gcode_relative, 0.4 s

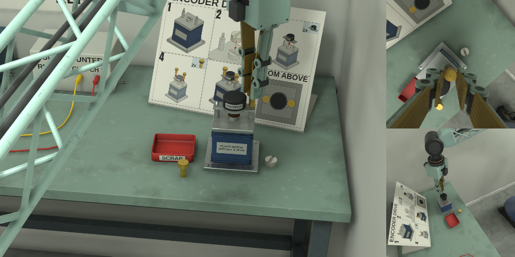R 1071 -289 199, 0 0 -100, -80 -60 0, 23. Base. Camera -159 -307 909, 82 10 -56, 12 -99 0

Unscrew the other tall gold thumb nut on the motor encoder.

G91 G1 X0.0 Y0.0 Z0.0 A0.5 B0.0 C22.5 S0.4
